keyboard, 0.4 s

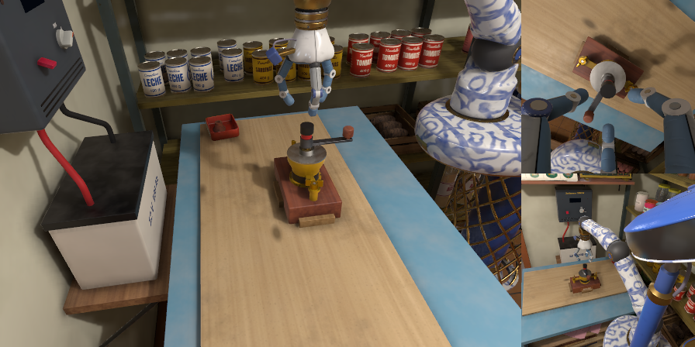R 83 328 683, 0 100 0, -14 0 99, 59, tips 0 -38 147, 33 19 146, -32 19 146. Base. Camera 593, -3 60 80, 100 5 0

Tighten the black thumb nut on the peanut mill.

> r4
